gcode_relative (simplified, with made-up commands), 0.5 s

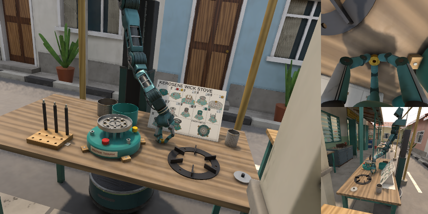R 333 370 19, 0 0 -100, 9 -100 0, 20, tips 0 -19 152, 16 9 151, -15 9 152. Base. Camera 1309 621 595, -89 -26 -36, -32 94 12

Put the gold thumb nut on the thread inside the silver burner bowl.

G91 G1 X1.3 Y-1.5 Z48.2 A0.0 B0.0 C4.8 S5.5
M100 (index) 0.4 0.1 1.0
